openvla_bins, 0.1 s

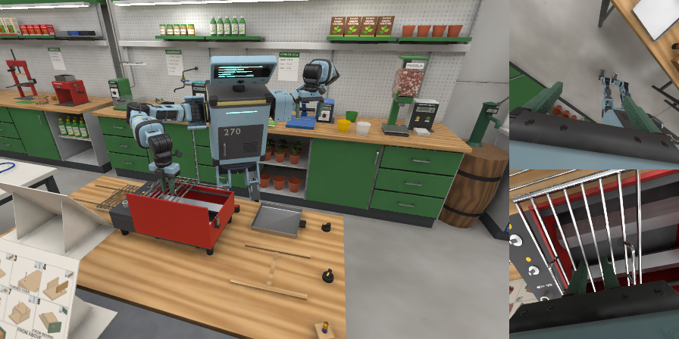R -360 85 1075, -1 88 47, 96 14 -24, 25. L 275 -280 1319, 0 89 46, -97 11 -21, 110. Base. Camera 1615, 0 -89 -46

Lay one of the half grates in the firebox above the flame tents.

128 129 128 128 128 128 0 128 128 128 128 128 128 255 128 128 128
